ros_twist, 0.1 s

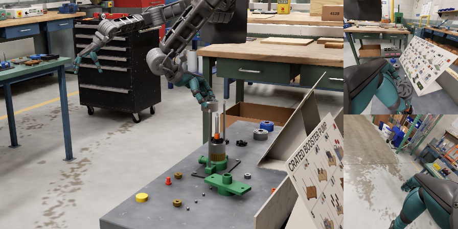R 612 -174 208, 0 0 -100, 100 0 0, 96, tips 15 -12 123, 21 106 124, 4 106 125, -13 107 122. L 109 540 238, -52 30 -80, 50 86 0, 34, tips 15 -14 124, 15 -80 126, 6 -45 63, -10 -43 56. Base. Camera 277 2028 663, -3 -95 -30, -100 4 -2

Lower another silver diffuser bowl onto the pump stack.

right_twist: {linear: {x: 0.000, y: 0.000, z: 0.000}, angular: {x: 0.00, y: 0.00, z: 0.00}}
right_gripper: {position: 0.096}
right_thumb: {thumb_x: 0.000, thumb_y: 0.000, thumb_z: 0.000}
right_index: {index_x: 0.000, index_y: 0.000, index_z: 0.000}
right_middle: {middle_x: 0.000, middle_y: 0.000, middle_z: 0.000}
right_ring: {ring_x: 0.000, ring_y: 0.000, ring_z: 0.000}
left_twist: {linear: {x: -0.067, y: 0.045, z: -0.015}, angular: {x: -0.01, y: 0.04, z: -0.05}}
left_gripper: {position: 0.019}
left_thumb: {thumb_x: 0.000, thumb_y: 0.000, thumb_z: 0.000}
left_index: {index_x: 0.000, index_y: 0.000, index_z: 0.000}
left_middle: {middle_x: 0.000, middle_y: 0.000, middle_z: 0.000}
left_ring: {ring_x: 0.000, ring_y: 0.000, ring_z: 0.000}
cmd_vel: {linear: {x: 0.000, y: 0.000}, angular: {z: 0.00}}
